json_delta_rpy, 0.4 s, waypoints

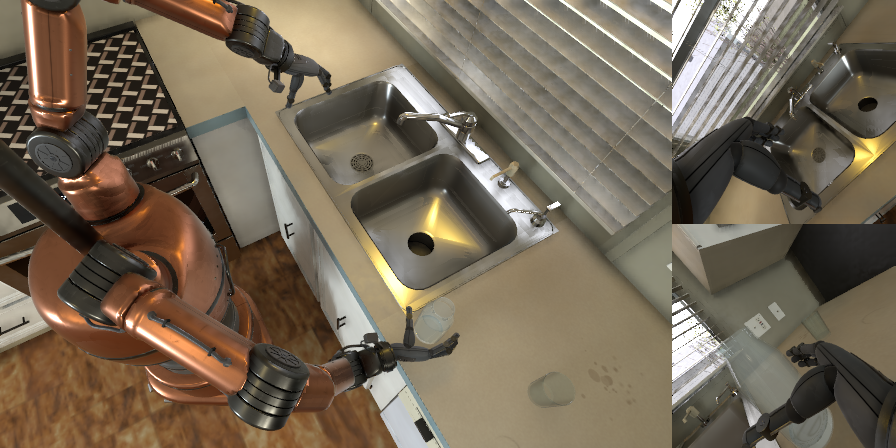R 555 -454 93, 88 48 0, 48 -88 -1, 81, tips 13 -19 99, 18 95 101, 3 96 102, -11 97 98. L 527 73 330, 0 0 -100, -100 0 0, 81, tips 13 10 103, 18 -89 104, 3 -89 105, -11 -90 102. Camera 240 -579 983, 24 44 -87, 88 -48 0

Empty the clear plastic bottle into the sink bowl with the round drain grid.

{"right": {"position": {"x": 14.1, "y": 7.6, "z": 0.0}, "rotation": {"roll": -0.1, "pitch": 0.1, "yaw": -0.1}, "grip": 0.97, "thumb": {"thumb_x": -0.1, "thumb_y": 10.2, "thumb_z": 4.5}, "index": {"index_x": 0.0, "index_y": -16.5, "index_z": 3.9}, "middle": {"middle_x": 0.0, "middle_y": -15.2, "middle_z": 3.0}, "ring": {"ring_x": 0.0, "ring_y": -17.3, "ring_z": 4.0}}, "left": {"position": {"x": -0.2, "y": 0.0, "z": 0.1}}}
